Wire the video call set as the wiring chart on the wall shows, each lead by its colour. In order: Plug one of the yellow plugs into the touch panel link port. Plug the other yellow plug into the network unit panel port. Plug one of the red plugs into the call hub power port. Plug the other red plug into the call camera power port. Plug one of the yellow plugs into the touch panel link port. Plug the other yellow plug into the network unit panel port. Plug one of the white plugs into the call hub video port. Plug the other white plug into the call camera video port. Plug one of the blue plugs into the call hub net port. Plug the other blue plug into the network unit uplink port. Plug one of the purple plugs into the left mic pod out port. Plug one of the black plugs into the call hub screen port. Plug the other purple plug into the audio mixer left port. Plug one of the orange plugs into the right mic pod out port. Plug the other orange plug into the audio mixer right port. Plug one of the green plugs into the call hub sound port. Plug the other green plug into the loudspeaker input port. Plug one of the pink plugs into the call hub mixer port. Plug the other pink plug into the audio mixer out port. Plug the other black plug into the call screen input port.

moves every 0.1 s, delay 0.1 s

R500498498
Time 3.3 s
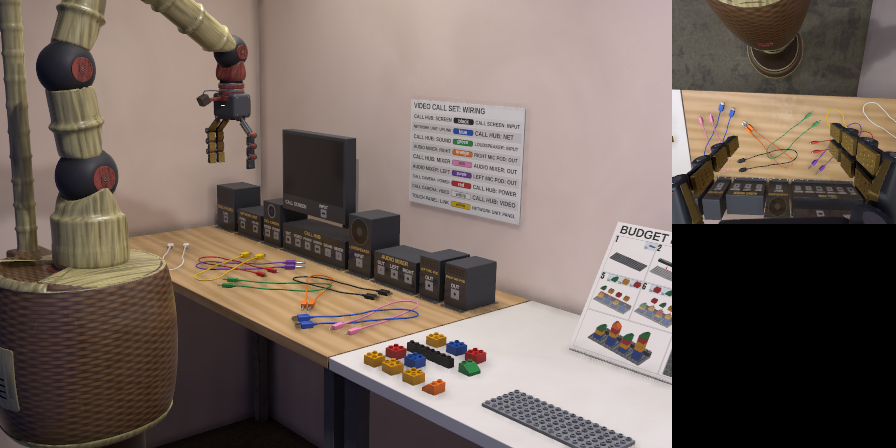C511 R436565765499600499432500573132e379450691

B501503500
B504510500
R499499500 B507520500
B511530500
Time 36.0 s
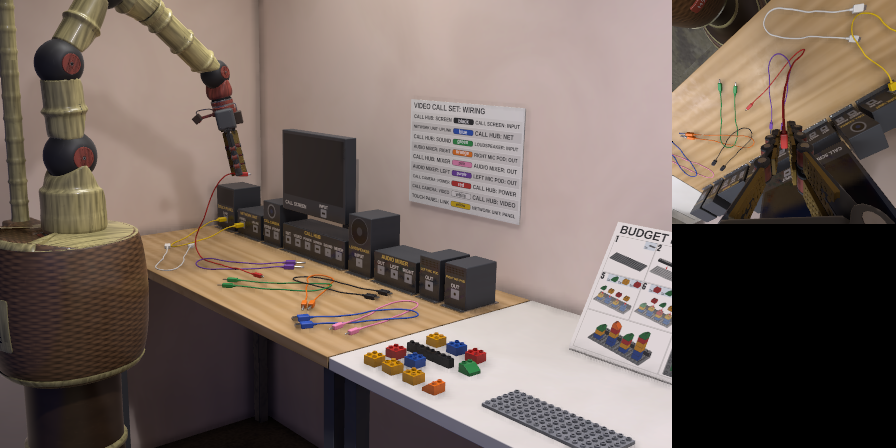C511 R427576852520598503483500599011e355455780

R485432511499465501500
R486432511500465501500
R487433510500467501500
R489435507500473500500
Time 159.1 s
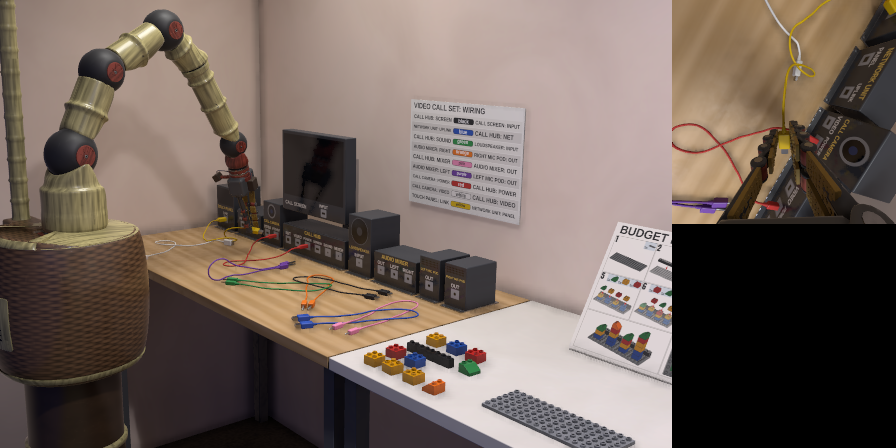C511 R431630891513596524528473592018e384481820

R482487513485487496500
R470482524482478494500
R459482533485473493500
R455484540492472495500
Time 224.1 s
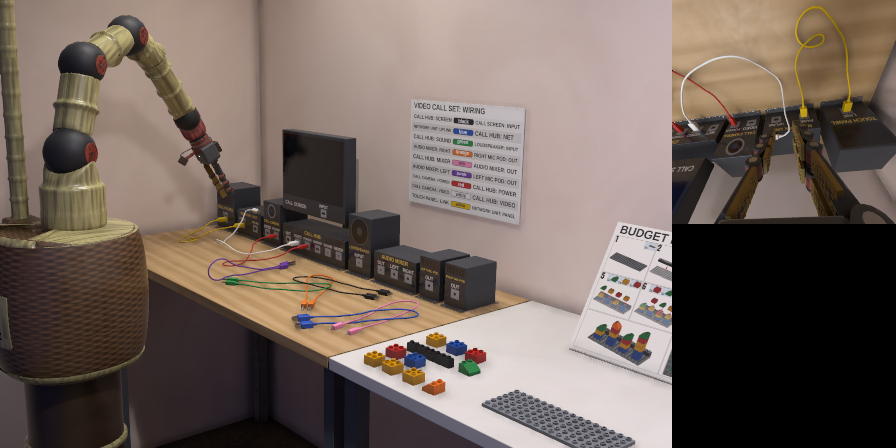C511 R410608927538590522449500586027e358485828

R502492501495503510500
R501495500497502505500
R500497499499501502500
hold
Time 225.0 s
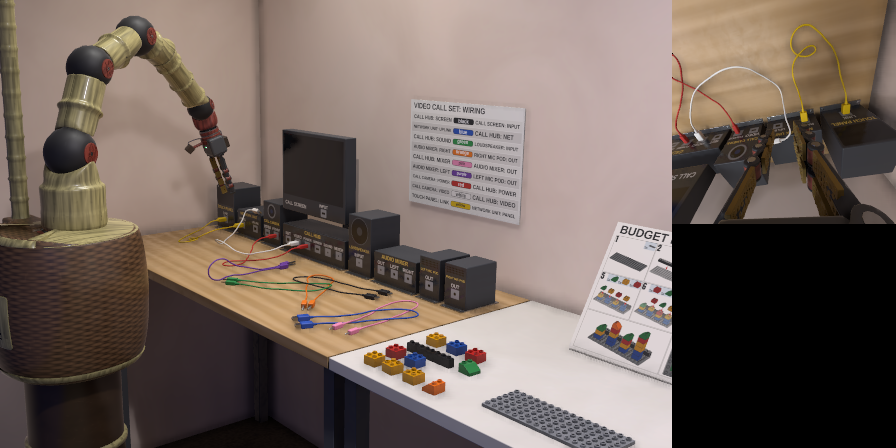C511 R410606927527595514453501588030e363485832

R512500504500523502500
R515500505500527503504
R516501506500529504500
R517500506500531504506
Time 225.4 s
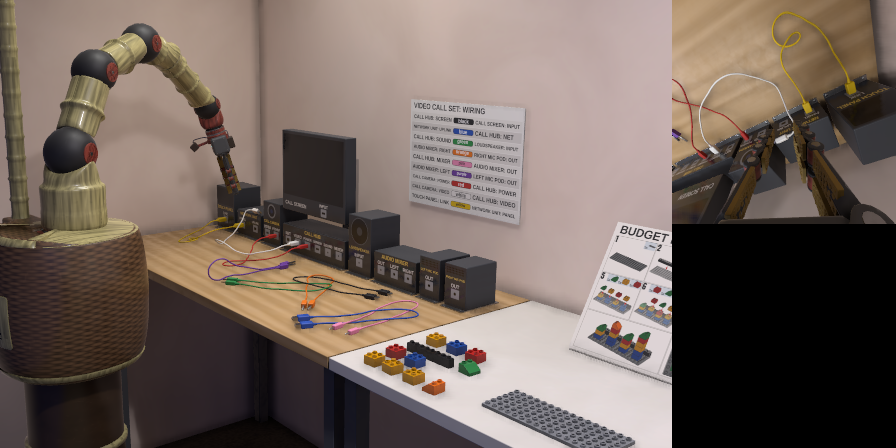C511 R415607930527596505483500599030e366491838

R517500505501531503500
R516500505501530503500
R514501504501527503500
R513500503502523502500
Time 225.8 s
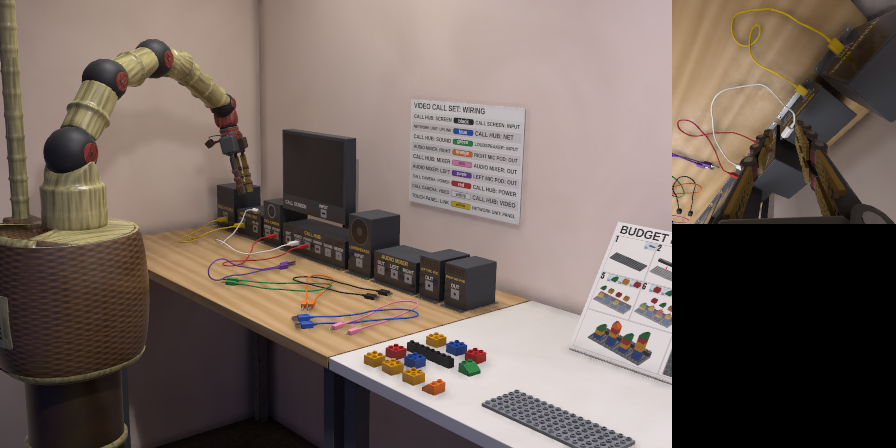C511 R423608933521598493529500596036e372502846

R510500501502517501500
R506499500501511501500
R502499500501505500500
R500500499
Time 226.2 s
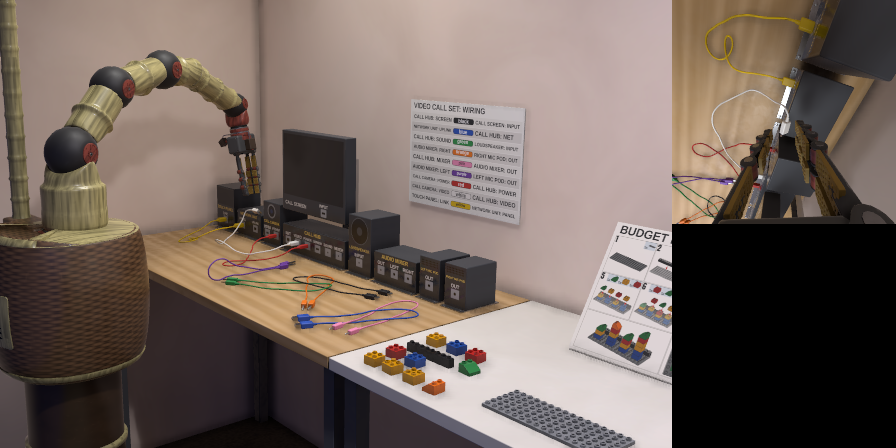C511 R427609935516598490554500584036e376508849

R500499498500500500500
R500498498
hold
hold
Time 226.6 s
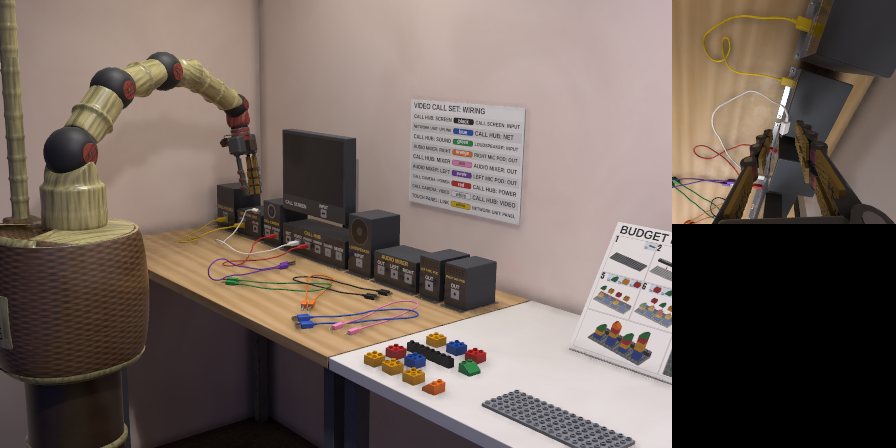C511 R427609935516598489555500583036e377509849

hold
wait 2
R499498497
hold
hold
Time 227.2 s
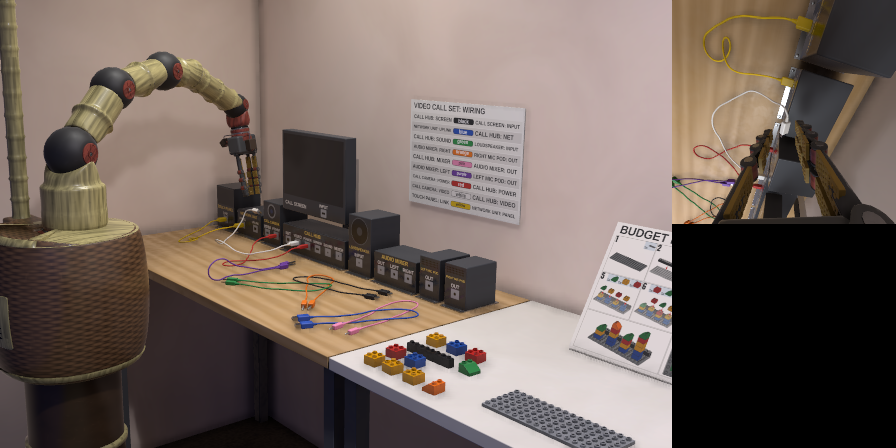C511 R427609935516598489555500583036e377509849

hold
R504503499499508503500
R507508500498516505497
R508512500497517506500
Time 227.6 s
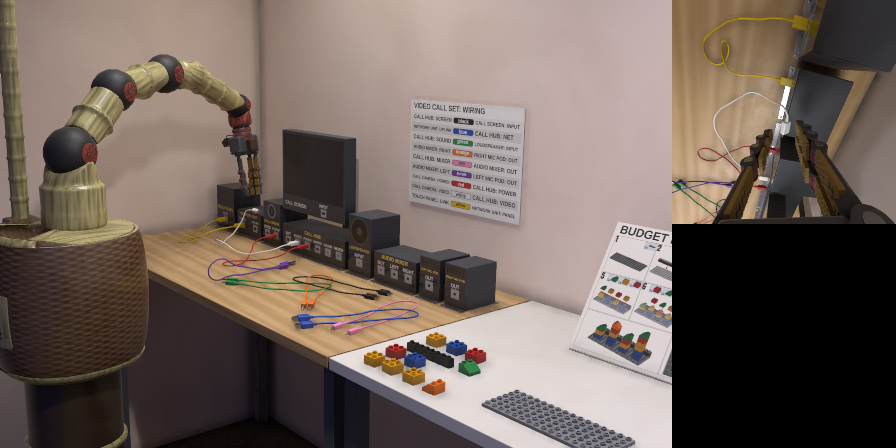C511 R428610935513598487562502579036e378511850

R507509499498513505500
R503504497500507502500
R499499497
hold
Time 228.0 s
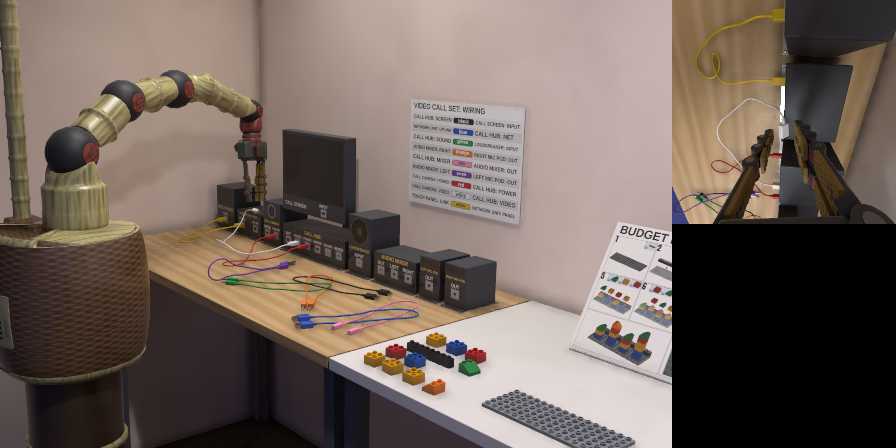C511 R431614936505598483573508568033e383521853

R499498498500500500500
hold
hold
R500511498500501500497
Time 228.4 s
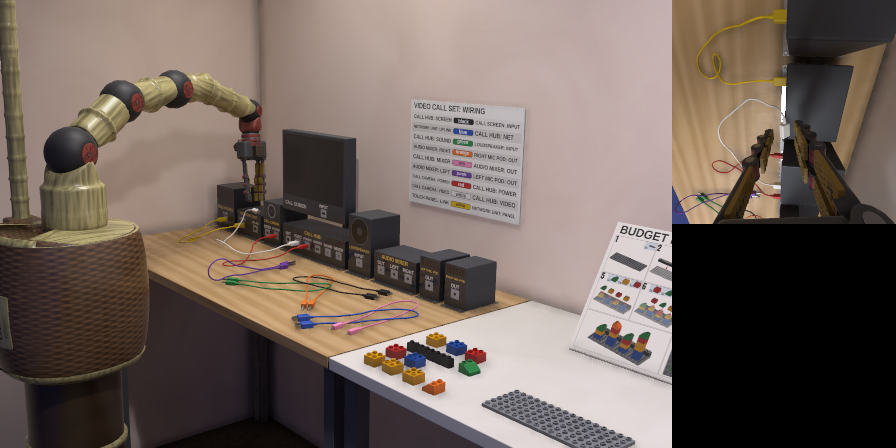C511 R430614936505598483573508568033e383522854

R499522497
R499525497
R499516498
R499507497
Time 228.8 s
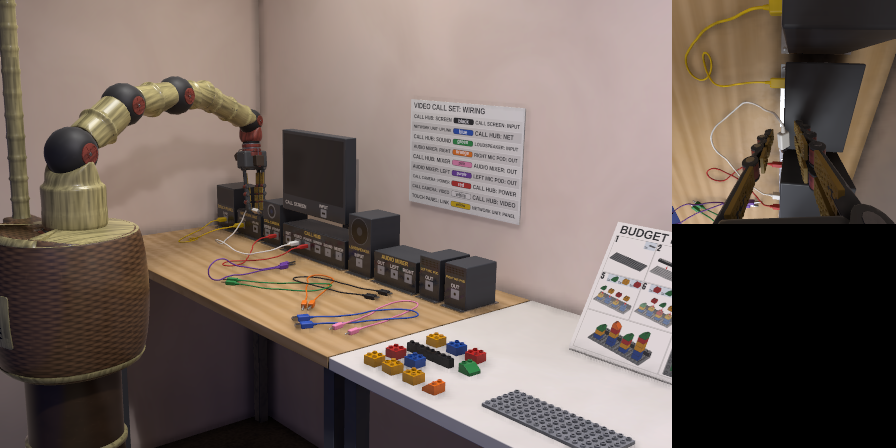C511 R430623936505598483574508567032e383526855

R498501497
hold
R499501497500500501469
hold
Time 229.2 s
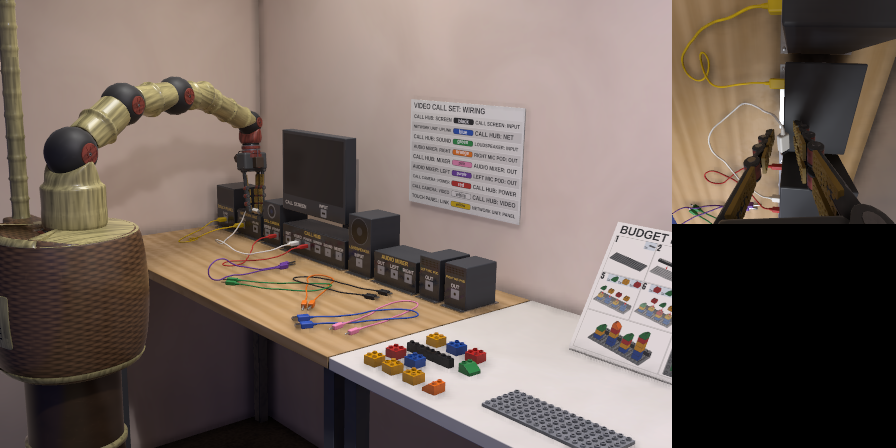C511 R430624936505599484574507567030e383526855

hold
hold
hold
R498500497499500500500
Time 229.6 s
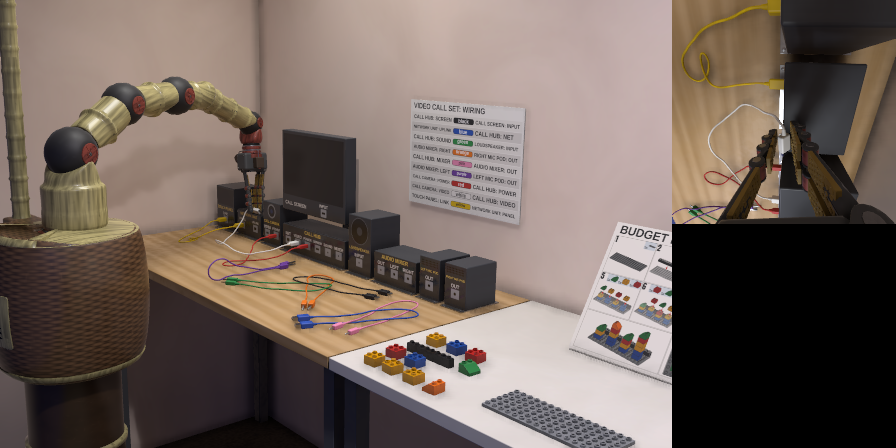C511 R430624936505599484574508567020e384526855

R498498497
R499490497
R499481497
R500482498
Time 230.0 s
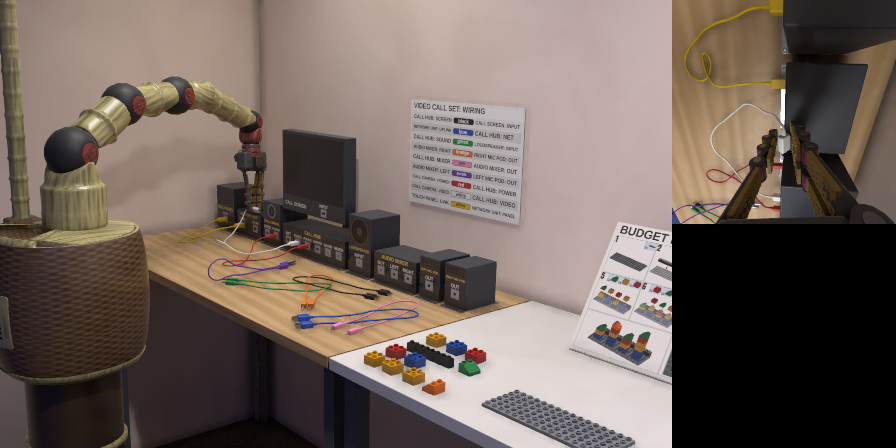C511 R430622936505598483574508567020e383526855

R499491497
hold
hold
hold
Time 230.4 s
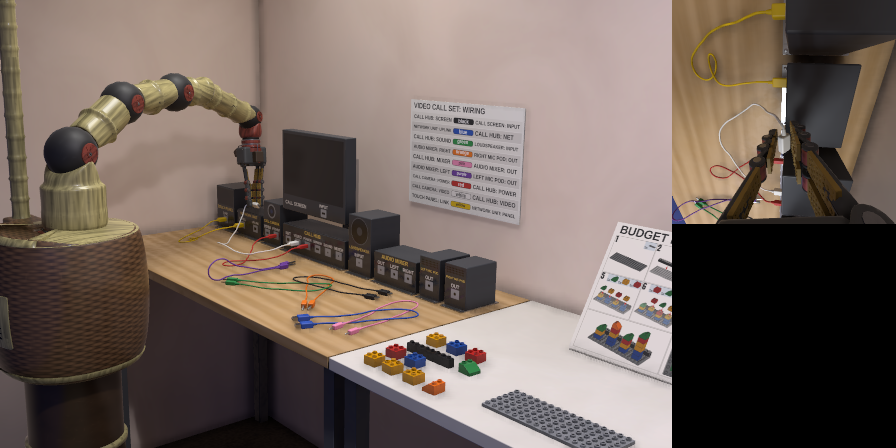C511 R430619935504598483574508567020e383524854

R493494492501493499500
R485491484502485498500
R477487477503480497500
R474486473504477497500
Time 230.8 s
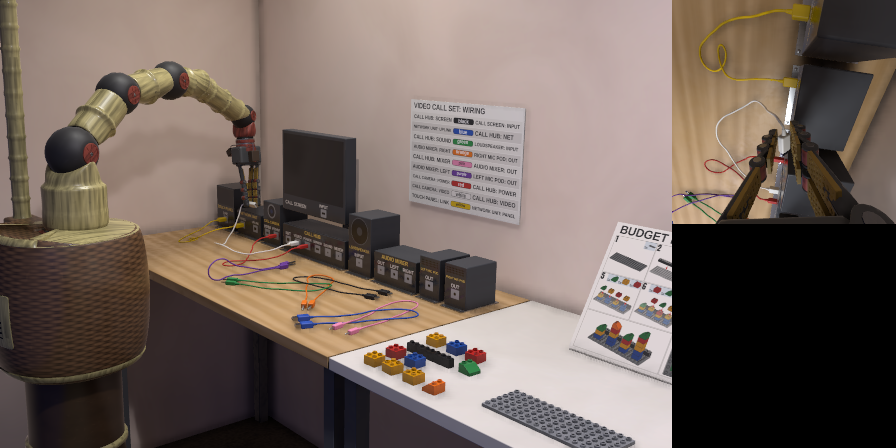C511 R426618931509599486563505577020e380515851

R477489473506475497500
R481494474508474496500
R486501474511473496500
R492505475515473496500
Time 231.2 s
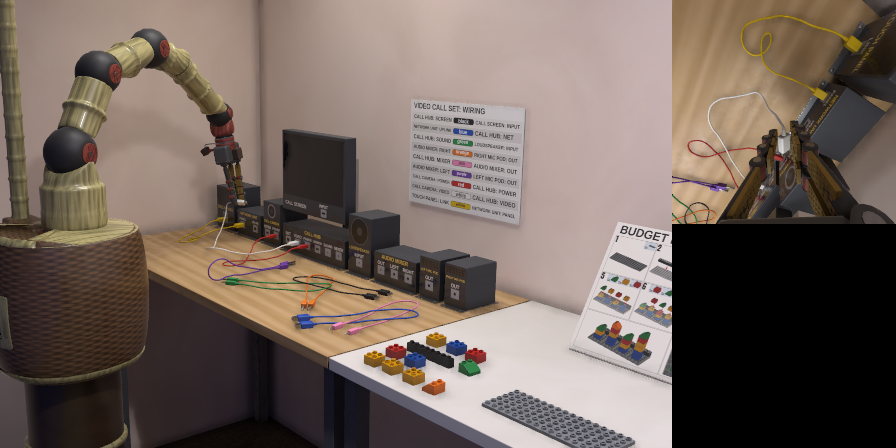C511 R416615920517598502529493595020e371493837

R496506478516476498500
R498505483513481500500
R500505487511485501500
R500505488510486501500
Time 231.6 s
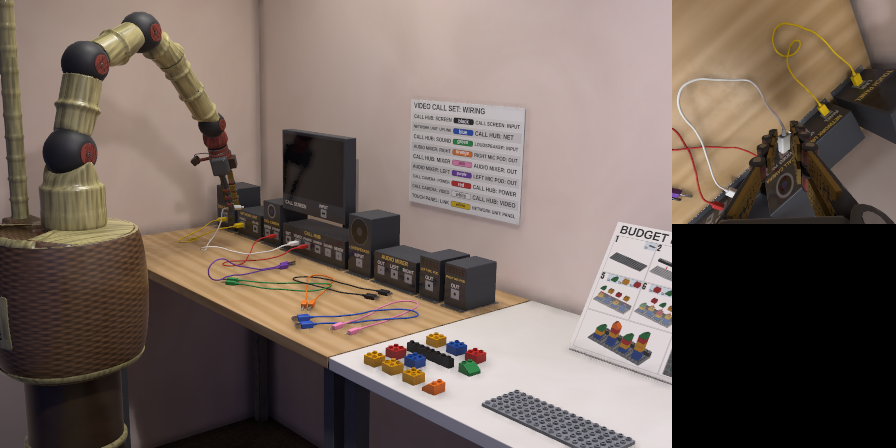C511 R414618911514595529496471596020e369483822

R501505487509486501500
R502504487509486501500
R502505488510486502500
R501506488510486502500
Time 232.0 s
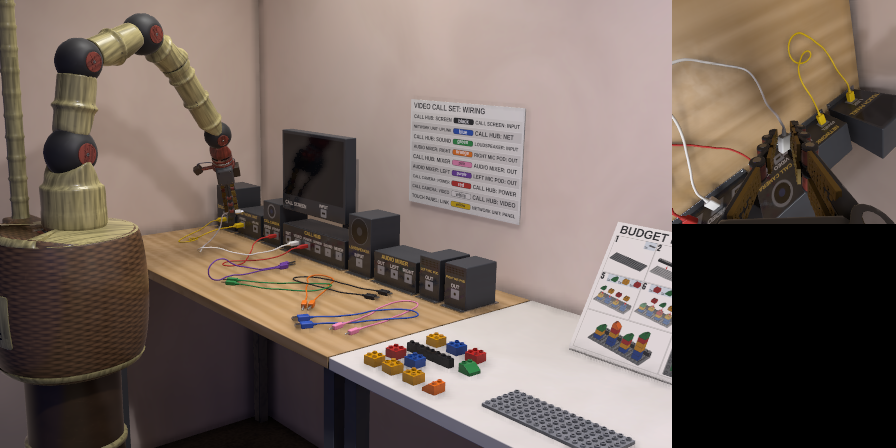C511 R415621907505590544478458588020e372484814

R506512488511484504500
R513522489514481506500
R520529490516480508500
R523530494514482507500
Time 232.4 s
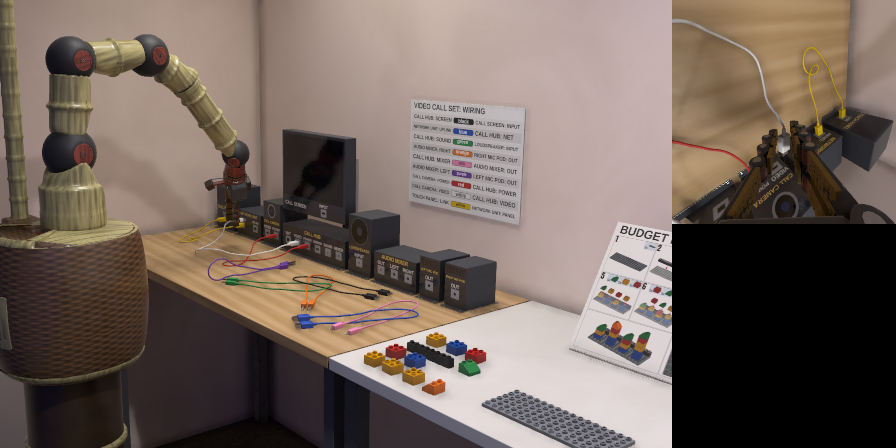C511 R420631902482578560460439568020e382504806

R524527498511486506500
R522521505507492504500
R520512511503497501500
R515504511
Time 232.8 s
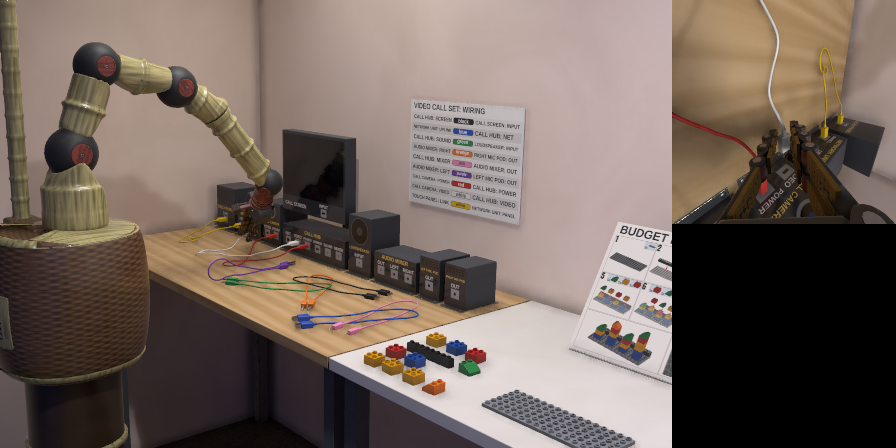C511 R429640904468570564456429555020e393518808

R510499508
R506498504
R503498501
hold
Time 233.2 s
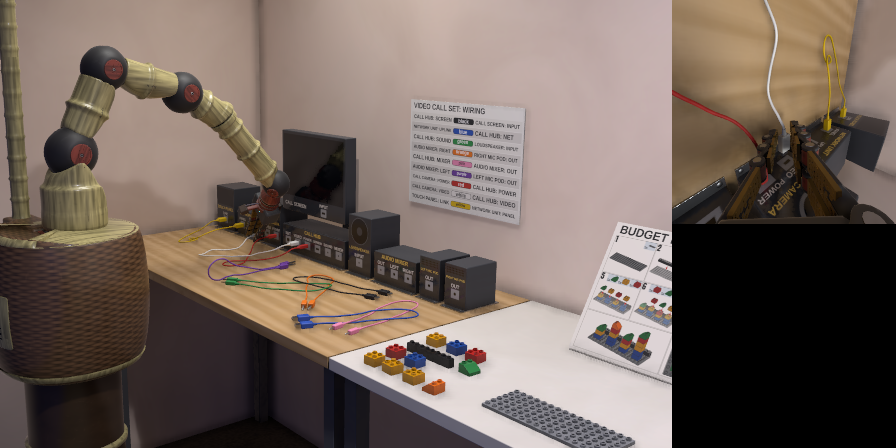C511 R433641908468570564455429555020e397522811

hold
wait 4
R504497505498501499500
R508497511496501498500
R510497511496500498500
